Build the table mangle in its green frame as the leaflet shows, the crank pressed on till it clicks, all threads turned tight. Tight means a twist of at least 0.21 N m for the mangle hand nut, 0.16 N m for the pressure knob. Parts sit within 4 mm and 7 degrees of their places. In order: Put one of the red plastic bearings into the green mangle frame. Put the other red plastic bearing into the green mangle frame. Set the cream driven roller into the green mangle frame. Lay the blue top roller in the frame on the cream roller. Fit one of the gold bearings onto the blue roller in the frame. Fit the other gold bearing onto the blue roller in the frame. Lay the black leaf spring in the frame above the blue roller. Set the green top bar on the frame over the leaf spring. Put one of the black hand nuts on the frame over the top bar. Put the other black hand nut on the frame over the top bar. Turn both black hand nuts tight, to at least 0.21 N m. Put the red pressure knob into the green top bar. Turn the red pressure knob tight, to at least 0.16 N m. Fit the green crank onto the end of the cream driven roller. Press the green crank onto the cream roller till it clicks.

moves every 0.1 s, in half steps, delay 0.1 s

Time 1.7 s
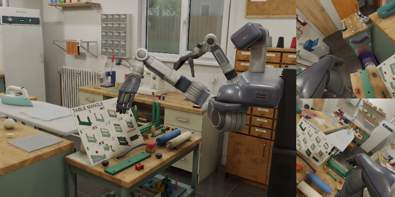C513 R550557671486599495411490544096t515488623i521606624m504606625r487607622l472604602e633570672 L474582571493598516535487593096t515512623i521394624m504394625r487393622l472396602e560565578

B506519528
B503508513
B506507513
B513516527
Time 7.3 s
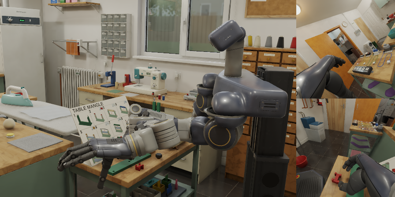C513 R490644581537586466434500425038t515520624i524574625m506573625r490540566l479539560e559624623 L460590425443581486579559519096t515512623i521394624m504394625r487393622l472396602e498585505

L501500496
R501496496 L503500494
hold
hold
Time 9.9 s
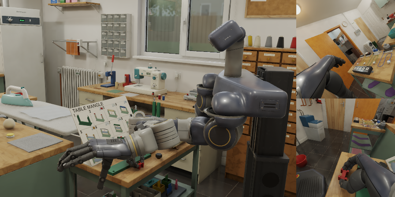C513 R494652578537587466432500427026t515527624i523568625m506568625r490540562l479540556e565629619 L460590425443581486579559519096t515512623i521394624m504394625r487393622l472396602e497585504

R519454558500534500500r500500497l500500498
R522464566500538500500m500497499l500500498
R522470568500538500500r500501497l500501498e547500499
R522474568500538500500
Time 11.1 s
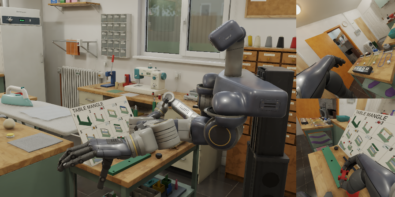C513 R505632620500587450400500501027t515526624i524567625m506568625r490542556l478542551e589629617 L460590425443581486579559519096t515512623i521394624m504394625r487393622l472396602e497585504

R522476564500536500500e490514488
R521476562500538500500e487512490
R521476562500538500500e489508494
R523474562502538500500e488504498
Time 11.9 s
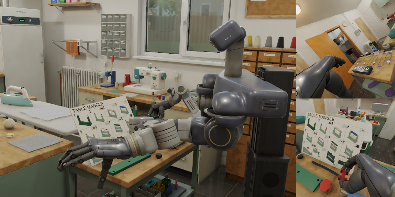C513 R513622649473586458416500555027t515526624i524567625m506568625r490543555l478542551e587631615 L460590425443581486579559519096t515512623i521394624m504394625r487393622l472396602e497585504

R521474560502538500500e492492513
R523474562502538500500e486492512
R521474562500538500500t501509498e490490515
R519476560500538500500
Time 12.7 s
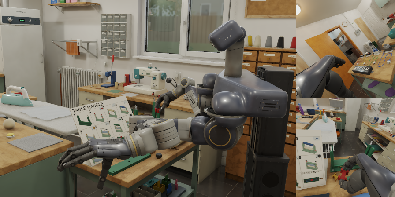C513 R521611677454587480460500592027t515526624i524567625m506568625r490543555l478542551e584627621 L460590425443581486579559519096t515512623i521394624m504394625r487393622l472396602e497584505

R516476563500538500500
R514478563502538500500e498474524
R514480565502538500500i499495499
R510482568500538500500i499496499
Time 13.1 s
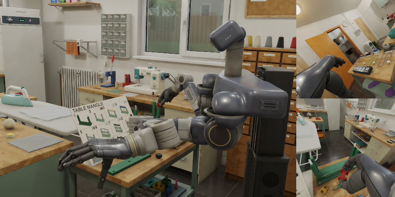C513 R524607692450587494487500599027t515526624i524567625m506568625r490543555l478542551e584622626 L460590425443581486579559519096t515512623i521394624m504394625r487393622l472396602e497584505

R505484570500538500500i499495499
R501488573502538498500t501510498m500496499
R496490576502538498500t502511498i499494499
R492492580502538500500t502512498m500495499e471458530
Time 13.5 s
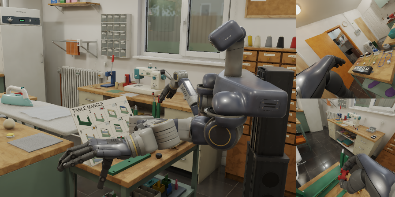C513 R524604709451587508516500599026t515527624i523568625m506568625r490543555l478542551e580615632 L460590425443581486579559519096t515512623i521394624m504394625r487393622l472396602e497584505

R489496581502538500500i499493498e467454529
R487498583502538500500t501512497e457450528
R485498583500538500500e449440526
R486498579500536500500e446434524
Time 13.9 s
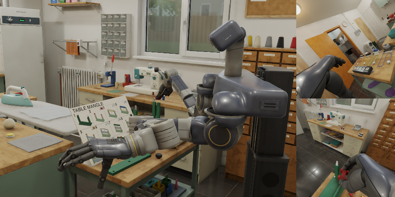C513 R522604728455587521543500590026t516527624i523567625m507568625r490543555l478542551e572605638 L460590425443581486579559519096t515512623i521394624m504394625r487393622l472396602e497584504

R488498567502532500500e448434520
R494498538502520498500
R500496510
R502498498t500510498i500494499m500496499
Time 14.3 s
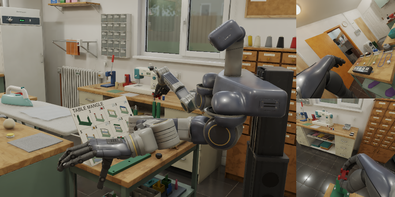C513 R520604741460587529559500581026t516527624i523568625m507568625r490543555l478542551e563592642 L460590425443581486579559519096t515512623i521394624m504394625r487393622l472396602e497584504

Rt500508498i500495499m500497499
R503504496
R501522494502502498500
R503544492
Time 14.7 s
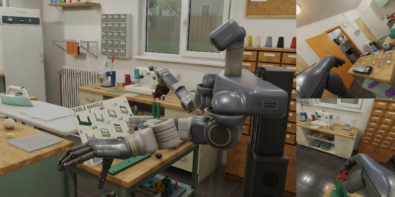C513 R520604741460587530559499581026t515527624i524568625m507568625r490543555l478542551e562593642 L460590425443581486579559519096t515512623i521394624m504394625r487393622l472396602e497584504

R503556494504500501500
R505560497507500507500
R505564495513500518500
R505568495518500525500
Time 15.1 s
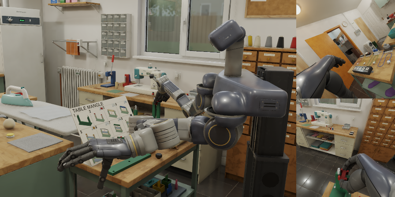C513 R520617740458584534560498580026t515526624i524567625m507568625r490543555l478542551e564602639 L460590425443581486579559519096t515512623i521394624m504394625r487393622l472396602e497584504

R503572494515498519500
R501572496508498511500
R500572498e507526483
R500566498
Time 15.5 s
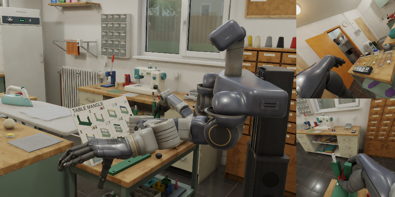C513 R520632740448575541560498580026t515526624i524567625m507568625r490543555l478542551e569616631 L460590425443581486579559519096t515512623i521394624m504394625r487393622l472396602e497584505

R500552498
R500536498
R500518498
hold
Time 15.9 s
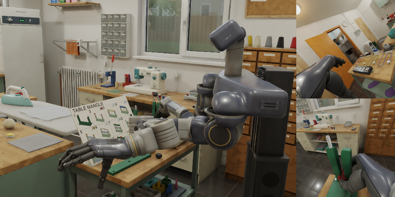C513 R520643740448575541560498580026t515526624i524567625m507568625r490543555l478542551e569619629 L460590425443581486579559519096t515512623i521394624m504394625r487393622l472396602e497584505

hold
Rt501507498i500496499
Rt500502500i500499500m500499500
Rt500499500i500501500m500501500
Rt500498500i500502500m500502500
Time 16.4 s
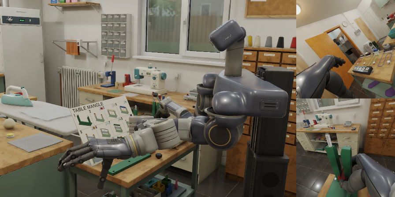C513 R520643740448575541560498580027t515526624i524568625m507568625r490543555l478542551e569619629 L460590425443581486579559519096t515512623i521394624m504394625r487393622l472396602e497584505

Rt500497500i500503500m500504500
Rm500503500
Rt500498500i500502500r500499501l500499501
Rt500498500r500499502
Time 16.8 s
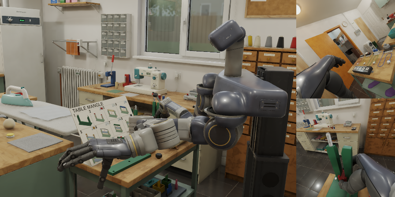C513 R520643740448575540559498580034t515523624i524571625m507572625r490543555l478542551e569619629 L460590425443581486579559519096t515512623i521394624m504394625r487393622l472396602e497584505

R505496497r500498506l501498505
R511486492r500499504l501499503
R519472485r500498507l501499506
R528458476r500499505
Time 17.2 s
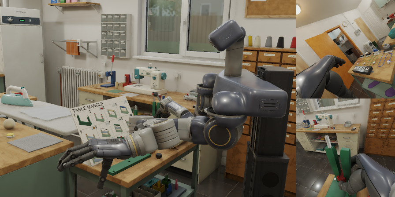C513 R521642739448575541560498580036t515522624i524572625m507572625r490541561l478540555e570619629 L460590425443581486579559519096t515512623i521394624m504394625r487393622l472396602e497584504

R535450471r500499505l501499504
R537448471r500500502l500500502
R532454475l500500501e523504495
R521470485
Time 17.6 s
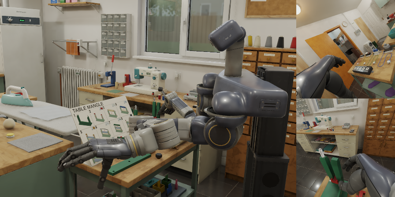C513 R528632733448575541560498580036t515522624i524572625m507572625r490540566l479539559e574622626 L460590425443581486579559519096t515512623i521394624m504394625r487393622l472396602e497584504

hold
hold
R500498498
R503498496498502498500t500498500i500502500m500502500
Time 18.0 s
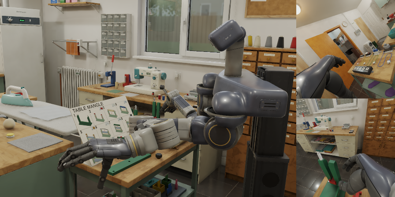C513 R530629732448575541560498580036t515522624i524572625m507572625r490540566l478539559e576623626 L460590425443581486579559519096t515512623i521394624m504394625r487393622l472396602e497584505

R505506491494508489500
R508516485491512478500
R511520481488514474500
R511520481486514474500
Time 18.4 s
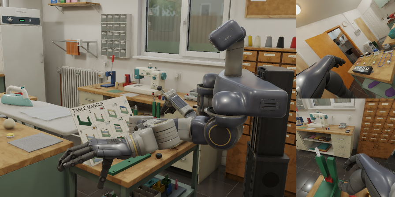C513 R531632730459582540564495577039t515520624i524574625m507574625r490540566l478539559e575622627 L460590425443581486579559519096t515512623i521394624m504394625r487393622l472396602e497584505

R511518483482512473500
R510518485478512474500
R510516487475510478500
R508516487475506480500
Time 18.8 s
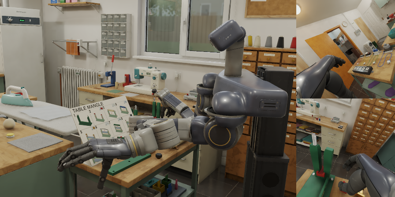C513 R534637727479593530570493571039t515520624i524574625m507574625r490540566l478539559e570617630 L460590425443581486579559519096t515512623i521394624m504394625r487393622l472396602e497584505

R508514489473506482500
R510514489472506484500
R507514491472504484500
R507514491472504484500
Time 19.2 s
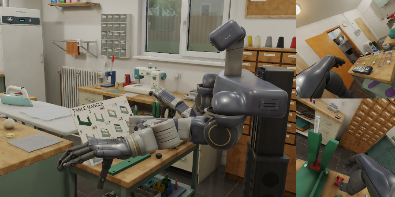C513 R536641724494599510572498569039t515520624i524574625m507574625r490540566l478539559e564609635 L460590425443581486579559519096t515512623i521394624m504394625r487393622l472396602e497584505

R505506493483504489500
hold
R503498496500500500500
hold
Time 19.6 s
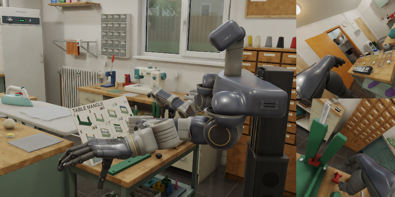C513 R537643723500600500574500568039t515520624i524574625m507574625r490540566l478539559e559603638 L460590425443581486579559519096t515512623i521394624m504394625r487393622l472396602e497584504

R502502498
R504526499
R505552497502498502500
R503560496
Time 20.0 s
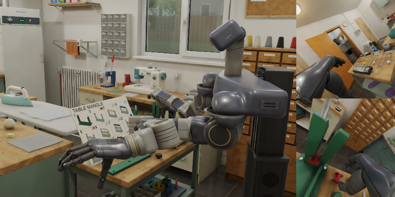C513 R537647723500600500573500568039t515520624i524574625m507574625r490540566l478539559e559603637 L460590425443581486579559519096t515512623i521394624m504394625r487393622l472396602e497584504

R502548498
R502526498
hold
hold
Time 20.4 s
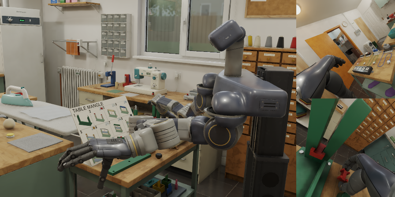C513 R537656723499600500573500568039t515520624i524574625m507574625r490540566l478539559e559607636 L460590425443581486579559519096t515512623i521394624m504394625r487393622l472396602e497584504

hold
R501498496
hold
Rt500505500i500495500m499495500
hold
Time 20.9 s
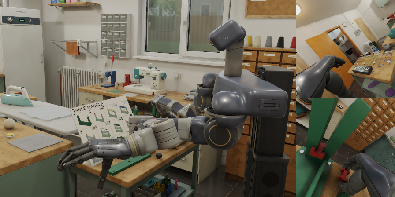C513 R537656723499600500573500568039t515520624i524574625m507574625r490540566l478539559e559607636 L460590425443581486579559519096t515512623i521394624m504394625r487393622l472396602e497584504

Rt500505500i500495500m500495500
Rt500504500i500496500m500495500
Rt500501500i500499500m500499500
Rt500504499i499498499m500499499
Rt501509498i499496499m500497499r500500497l501500498
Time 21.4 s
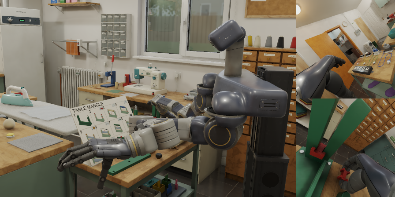C513 R537656723499600500573500568029t515524624i524568626m506568625r490540566l478539559e559607636 L460590425443581486579559519096t515512623i521394624m504394625r487393622l472396602e497584504

Rt501512497i499494498m500495498
R501482496r500500497l501500497
R495452493t501511497i499493498m500494498r500500497
R484432487504498501500i499493499l500500498e509492507
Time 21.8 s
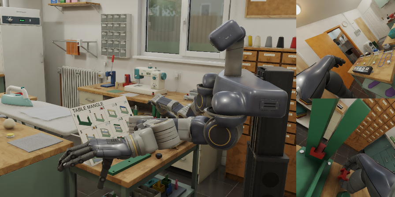C513 R537655723499600500573500568026t515526624i524567625m506568625r490540563l479539557e559607636 L460590425443581486579559519096t515512623i521394624m504394625r487393622l472396602e497584504

R467426477508496503500r500500497l500500498
R455428467509496505500r500500497l500500498
R447428461509494505500
R443430461509494505500r500501497l500501498
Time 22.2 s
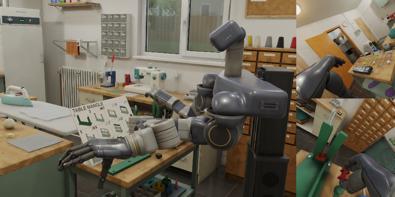C513 R530640719497600505571498570026t515526624i523567625m506567625r490540560l479540554e560607636 L460590425443581486579559519096t515512623i521394624m504394625r487393622l472396602e497584504

R442428459511494506500
R440426458511494506500
R438426458511494508500t500511498r500501499l500501498
R436426458511494508500
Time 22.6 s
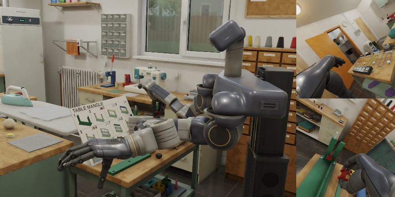C513 R517625710493599513568495573026t515526624i523567625m506567625r490541557l478541552e557607635 L460590425443581486579559519096t515512623i521394624m504394625r487393622l472396602e497584504

R436428456509492505500e467474503
R434432455508492503500i500494499r499501499e461468502
R430434455504494501500e452460499
R428448454496494497500e442450497
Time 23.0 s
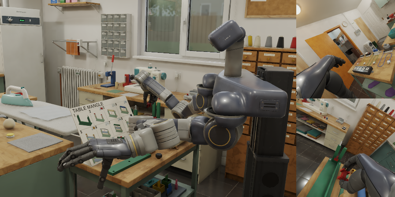C513 R502609701487597520564493576026t515526624i523567625m506567625r490542556l478541551e549602635 L460590425443581486579559519096t515512623i521394624m504394625r487393622l472396602e497584505

R430466459485492492500
R437488464478492486500
R446504471473494482500
R465510480478496484500t502512497r500501500
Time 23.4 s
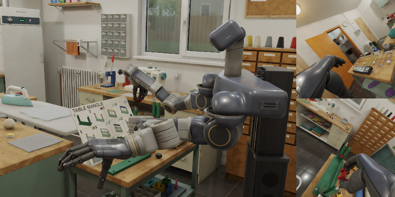C513 R487602692493599511560496580026t514526624i524567626m507567625r490542556l478541551e536590634 L460590425443581486579559519096t515512623i521394624m504394625r487393622l472396602e497584505

R487504490489498494500
R501500496
hold
hold
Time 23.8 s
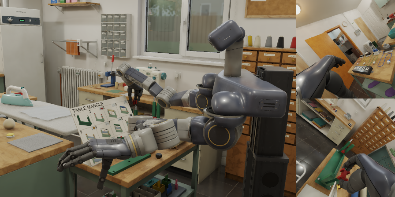C513 R482604690500600500558501581026t515526624i524567626m507567625r490543556l478541551e529584631 L460590425443581486579559519096t515512623i521394624m504394625r487393622l472396602e497584505

hold
R503520496503502507500
R505544497502504514500
R508552499497504518500
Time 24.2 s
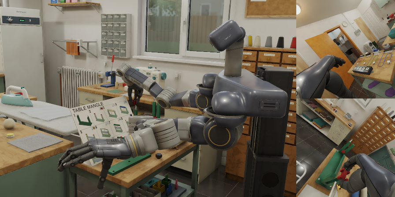C513 R482605689498600501559501581026t515526624i524567626m507567625r490543556l478541551e530586631 L460590425443581486579559519096t515512623i521394624m504394625r487393622l472396602e497584505

R506548499495500519500
R506538499498496526500
R509526497501496533500
R509520497505496535500
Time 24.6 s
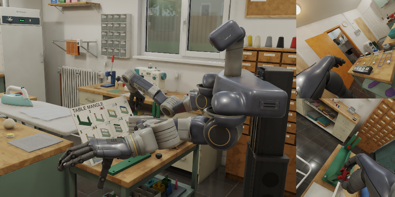C513 R483616690482598498558512581026t515526624i524567626m507567625r490543556l478541551e537598631 L460590425443581486579559519096t515512623i521394624m504394625r487393622l472396602e497584505

R509520497507496533500
R509520497511498532500i499494498m499496499
R507524497517498531500e546566475
R507526497519498531500e547568469
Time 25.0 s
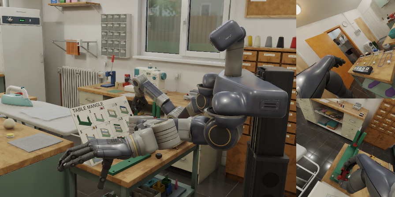C513 R483620690458590503551521583026t516525624i524566626m506566624r490543556l478541551e546611629 L460590425443581486579559519096t515512623i521394624m504394625r487393622l472396602e497584505

R507526495517498531500e544566462
R507532497518498529500t499513497m500498500
R507542497517498523500
R507556497510498514500
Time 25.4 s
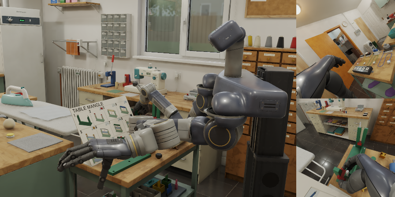C513 R483625689438577514545521587026t517525624i524567625m506566624r490543556l478541551e555625621 L460590425443581486579559519096t515512623i521394624m504394625r487393622l472396602e497584505

R504566499
R504564499
R504554499t498513497
R504544499
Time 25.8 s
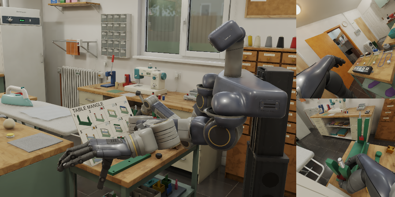C513 R483638689433572517543520588026t517525624i524567625m506566625r490543556l478541551e560633613 L460590425443581486579559519096t515512623i521394624m504394625r487393622l472396602e497584505

R504534499
R504520501
R504508501
hold
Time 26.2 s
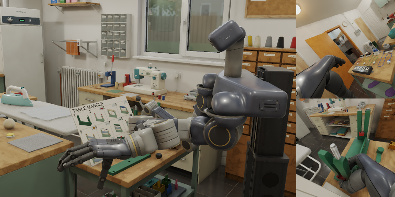C513 R483644689433572517543520588026t516525624i524567625m506566625r490543556l478541551e561635610 L460590425443581486579559519096t515512623i521394624m504394625r487393622l472396602e497584505

hold
Rt498510498i499495499
Rt499503500i500498500m500499500
Rt500499500i500501500m500501500
Rt500498500i500502500m500502500
Rt500497500i500504500m500504500
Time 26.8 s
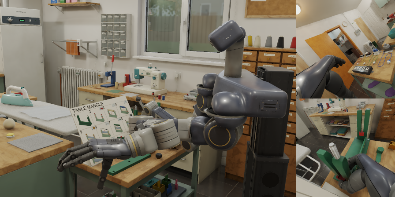C513 R484645690433573517544520588029t516523625i524568625m506566625r490543556l478541551e561635610 L460590425443581486579559519096t515512623i521394624m504394625r487393622l472396602e497584505

Rm500504500
R500498498
Ri500501500m500502500r500499501l500499501
R503496496i500501500r500500503l501498503
R509484491t499500500r500499504l500499504
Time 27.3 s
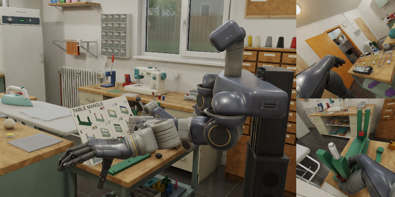C513 R484645690434573517544520588035t516521625i524571625m506571625r490543556l478541551e561635610 L460590425443581486579559519096t515512623i521394624m504394625r487393622l472396602e497584505

R519472485r500497505l500499503e510500502
R528458476m501501501r500498506l501499505
R535450471l501499504
R537448471m500501500r500501503l501500504
